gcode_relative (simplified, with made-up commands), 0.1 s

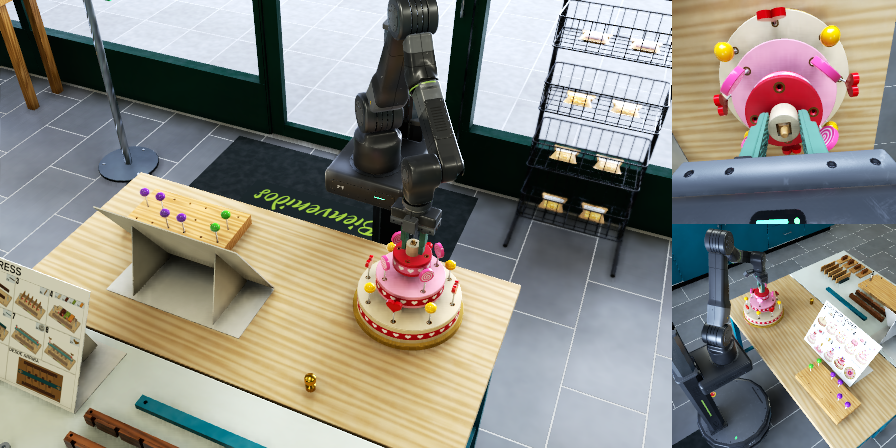R 468 268 220, 0 0 -100, 3 100 0, 33. Base. Camera 1646 633 1346, -68 -33 -65, -43 90 -1

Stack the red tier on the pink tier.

G91 G1 X0.0 Y0.0 Z0.0 A0.0 B0.0 C0.0 S49.6
